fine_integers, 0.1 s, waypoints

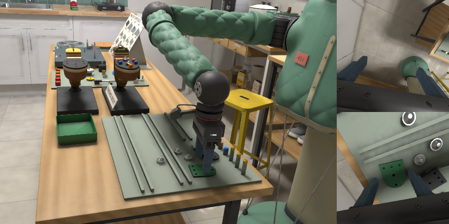R 681 154 845, 0 0 -100, -29 -96 0, 67. L 564 563 1156, 0 0 -100, 0 -100 0, 110. Base. Camera 1142 788 1306, -44 -81 -39, -89 45 7
68146,15372,84541,31057,-4559,76,6749,56360,56318,115638,31401,-9,-24,11000,0,0,0

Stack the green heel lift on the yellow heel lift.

68170,15282,82695,31057,-4415,-22,6749,56387,56287,115635,31411,-8,-11,11000,-9,22,4
